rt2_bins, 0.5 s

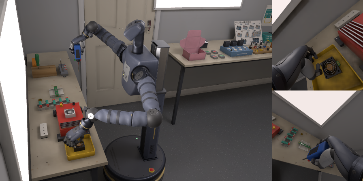R 421 -225 322, 4 -3 -100, 99 -10 4, 35, tips 17 17 124, 21 67 126, 4 67 126, -12 54 120, -28 60 109. L 517 415 51, -1 0 -100, -100 -8 1, 9, tips 17 -30 106, 18 -64 108, 7 -44 74, -10 -41 66, -21 -39 60. Camera 574 1500 1041, -29 -81 -51, -95 30 7

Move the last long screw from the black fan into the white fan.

0 128 128 128 128 128 128 202 127 128 128 128 128 128 128 128 128 128 128 128 128 128 128 128 128 120 128 128 127 232 128 128 128 128 128 128 128 128 128 128 128 128 128 128 128
